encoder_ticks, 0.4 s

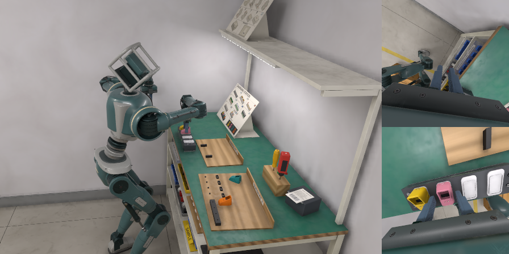R joints 94 -4 -101 75 -83 80 -84, 440 97 79, 0 0 -100, -32 -95 0, 49. L joints 140 96 -122 126 -83 107 -59, 300 399 182, 0 0 -100, 100 -3 0, 16. Torso joints 342. Base. Camera -507 -1593 997, 46 78 -42, 87 -48 5
3121,2005,897,2902,1103,2957,1097,49,3644,3138,658,3485,1108,3265,1380,16,342,0,0,2048

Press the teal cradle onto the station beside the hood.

3165,2056,928,2954,1133,2997,1107,50,3643,3136,658,3486,1109,3264,1382,16,342,0,0,2048
